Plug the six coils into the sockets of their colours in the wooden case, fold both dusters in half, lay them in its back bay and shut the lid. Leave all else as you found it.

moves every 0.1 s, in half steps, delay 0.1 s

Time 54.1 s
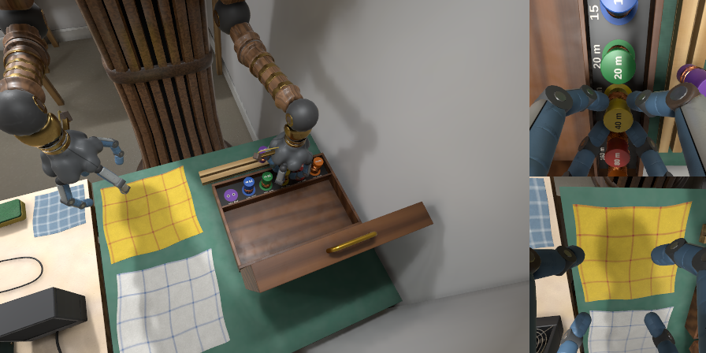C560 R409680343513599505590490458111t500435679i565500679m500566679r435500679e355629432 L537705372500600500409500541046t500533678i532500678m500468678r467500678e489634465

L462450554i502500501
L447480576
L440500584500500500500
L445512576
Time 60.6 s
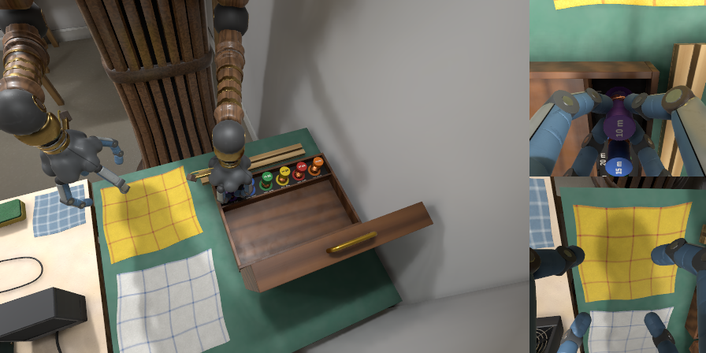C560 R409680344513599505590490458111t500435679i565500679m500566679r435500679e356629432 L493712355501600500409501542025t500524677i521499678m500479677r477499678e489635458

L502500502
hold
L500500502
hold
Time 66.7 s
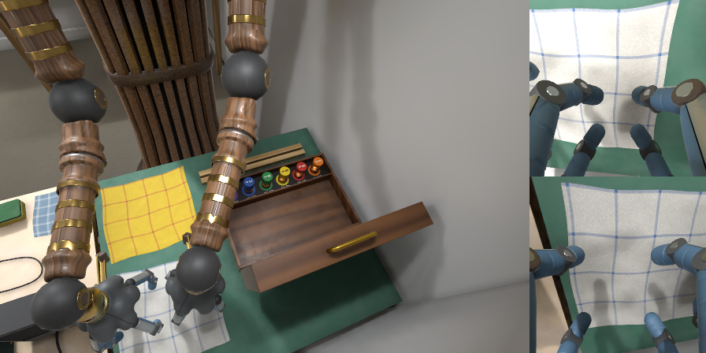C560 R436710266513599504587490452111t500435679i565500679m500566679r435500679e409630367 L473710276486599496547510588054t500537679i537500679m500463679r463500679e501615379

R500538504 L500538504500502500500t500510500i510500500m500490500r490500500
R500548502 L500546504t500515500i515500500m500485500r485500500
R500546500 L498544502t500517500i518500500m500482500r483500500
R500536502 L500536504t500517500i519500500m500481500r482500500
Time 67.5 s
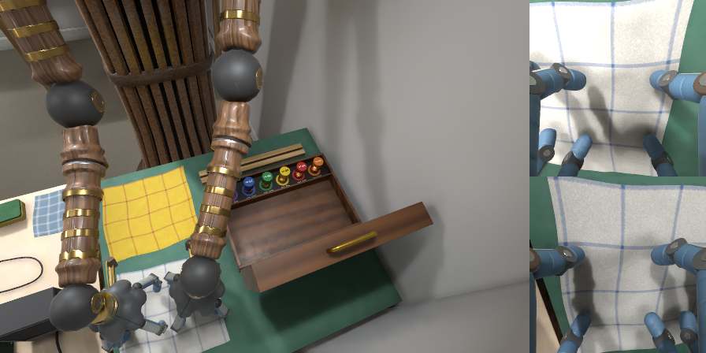C560 R436724266513599504587490452111t500435679i565500679m500566679r435500679e409629364 L472724275486599497547510588110t500565679i564500679m500435679r436500679e496608371

hold
Rt500499500 Lt500501500r497500500
L502504504500500500500
Rt500498500r498499501 Lt500502500
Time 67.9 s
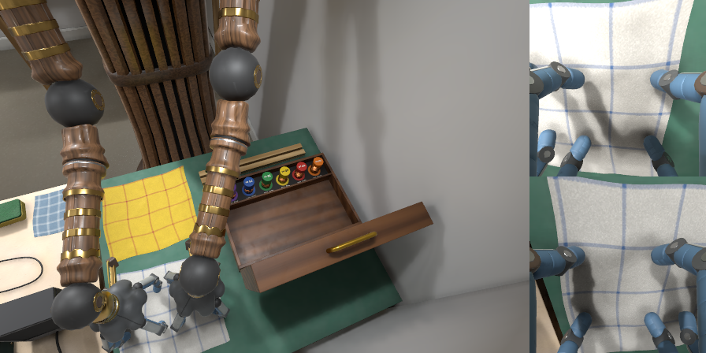C560 R436724266513599503587491452111t500435679i565500679m500566679r435500679e409629364 L472724276487599496548510587110t500565679i565500679m500435679r436500679e496608371

Lr497500501
R500504504 Lt500502500r496500501
R500502504r497500501
L504500504t500502500
R500500504 Lr495500501
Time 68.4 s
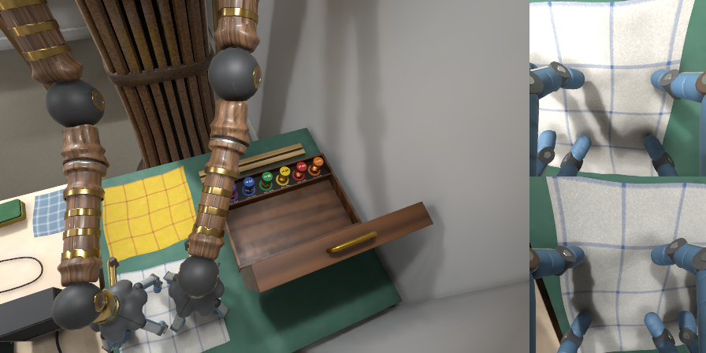C560 R436724266513599503587490452112t500434679i565500679m500566679r435500679e409629364 L472724275488599496548509587111t500565679i565500679m500435679r436500678e495608371

hold
Rr497500501
Lr494499501
Rt500502500i497500500m500497500r501500500 L504500506t500498501i497500500m500503500r500499501
R496502504t500505500i495500500m500495500r505500500 L506500510t500496501i495500500m500505500r504499501
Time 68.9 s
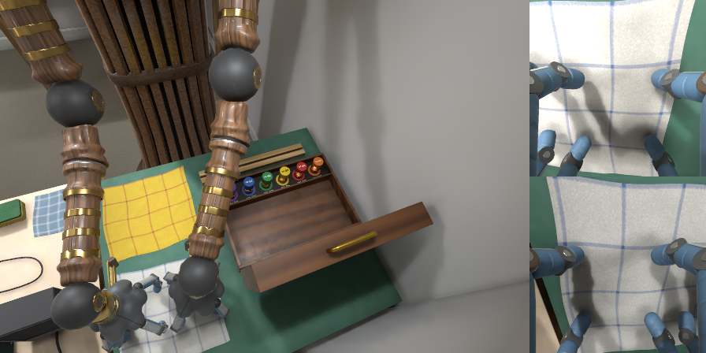C560 R436724266513599503587490452112t500434679i565500679m500566679r435500679e409629364 L472724275487599496548509587111t500566678i565500679m500435679r436500678e495608371

R492502508 L507500512t500495500
R492502510t500505500i495500500m500495500r505499500 L505502514t500495500i495500500m500505500r505501500
R494502508t500505500i495500500m500495500r505499500 L505502514t500495500i495500500m500505500r506502500
R494502508t500504500i495500500m500495500r505499500 L505502514t500495500i495500500m500505500
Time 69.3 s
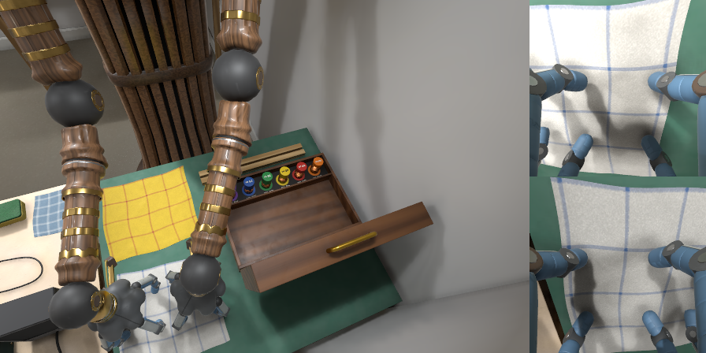C560 R435724267513599503587490452102t500439679i561500679m500561679r438501679e408630365 L473724276487599496548510587102t500561679i560500679m500439679r438497679e497611373

R494502508t500505500i495500500m500495500r505499500 L505502512t500495500i495500500m500505500r505502500
R494502510t500505500i495500500m500495500r505498500 L505502512t500495500i495500500m500505500r505502500
R494502510t500504500i495500500m500495500r505498500 L503502512t500495500i495500500m500505500r505502500
R494502508t500504500i495500500m500495500r505498500 L503502512t500495500i495500500m500505500r505502500
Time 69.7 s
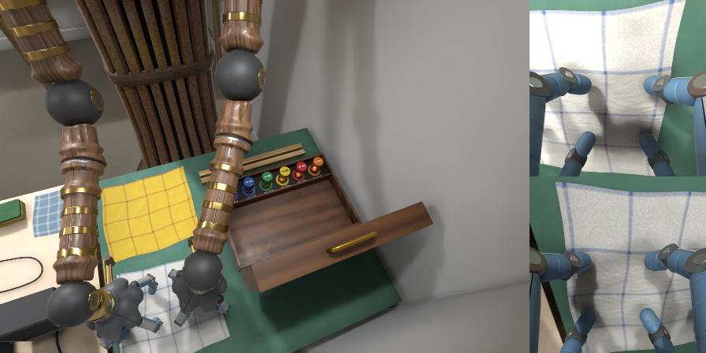C560 R434725268513599503587490452089t500446679i554500679m500554679r444502679e407630366 L474725278487599496548510587088t500554679i554500679m500446679r444498679e498613376

R494502508t500504500i495500500m500495500r505498500 L505502512t500495500i495500500m500505500r505502500
R494502508t500504500i495500500m500495500r505498500 L505502512t500495500i495500500m500505500r505502500
R494502508t500504500i495500500m500495500r505498500 L503502512t500495500i495500500m500505500r505502500
R494502508t500504500i495500500m500495500r505498500 L503502512t500495500i495500500m500505500r505502500
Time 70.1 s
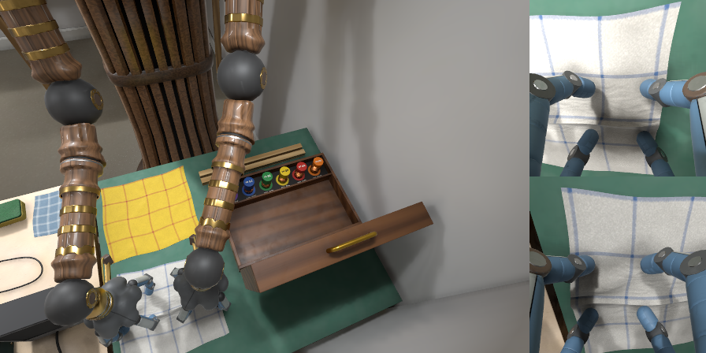C560 R433725268513599503587490452079t500450678i549500679m500549679r448502679e407631367 L474725279487599496548510587078t500548679i549500679m500451679r449498679e499614378

R494502508t500504501i495500500m500495500 L505502512t500495500i495500500m500505500r505502500
R494502510t500503501i495500500m500495500r504498501 L503502512t500495500i495500500m500505500r505502500
R494502510t500504501i495500500m500495500r504498501 L504502510t500496500i495500500m500505500r505502500
R494502508t500504500i495500500m500495500r504498500 L504502510t500496500i495500500m500505500r505502500
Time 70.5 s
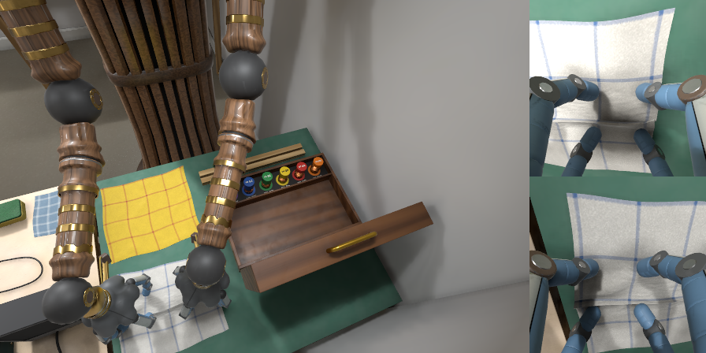C560 R431725269513599503587490452066t500457679i543500679m500543679r453502679e406631368 L475725281487599496548510587064t500541679i542500679m500458679r455498679e500616380

R494502510t500505500i495500500m500495500r506498500 L504502510t500496500i495500500m500505500r504502500
R494502510t500505500i495500500m500495500r506498500 L503502512t500496500i495500500m500505500r504502500
R494502508t500504500i495500500m500495500r505498500 L503502512t500496500i495500500m500505500r504502500
R494502508t500505500i494500500m500494500r505498500 L503500512t500496501i495500500m500506500r504502501
